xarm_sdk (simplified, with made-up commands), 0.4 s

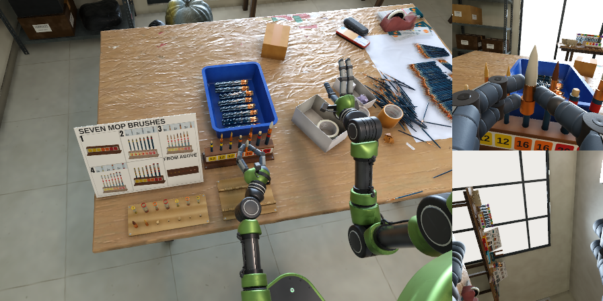R 598 -462 1160, 88 -41 26, -23 11 97, 126, tips 0 -75 146, 12 74 147, -12 74 147. L 622 -128 953, 95 -32 0, -32 -95 0, 8, tips 0 14 145, 12 -10 147, -12 -12 146. Base. Camera 195 296 1912, 41 -32 -85, -57 -82 3
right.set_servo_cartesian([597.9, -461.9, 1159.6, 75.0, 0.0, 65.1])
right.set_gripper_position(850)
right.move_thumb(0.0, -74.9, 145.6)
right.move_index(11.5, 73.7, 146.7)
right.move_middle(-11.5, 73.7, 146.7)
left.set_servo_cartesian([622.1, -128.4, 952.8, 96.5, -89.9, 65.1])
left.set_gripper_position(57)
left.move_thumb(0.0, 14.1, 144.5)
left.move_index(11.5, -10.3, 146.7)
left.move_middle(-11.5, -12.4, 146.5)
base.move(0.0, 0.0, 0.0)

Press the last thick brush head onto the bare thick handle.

right.set_servo_cartesian([597.9, -462.1, 1159.5, 74.9, 0.1, 65.1])
right.move_thumb(0.0, -74.8, 145.6)
right.move_index(11.5, 73.6, 146.8)
right.move_middle(-11.5, 73.6, 146.8)
left.set_servo_cartesian([643.9, -214.4, 963.3, 162.3, -90.0, -1.5])
left.set_gripper_position(0)
left.move_thumb(0.0, 6.6, 142.2)
left.move_index(11.5, -5.1, 144.6)
left.move_middle(-11.5, -5.9, 144.1)
base.move(-0.1, 0.1, 0.0)
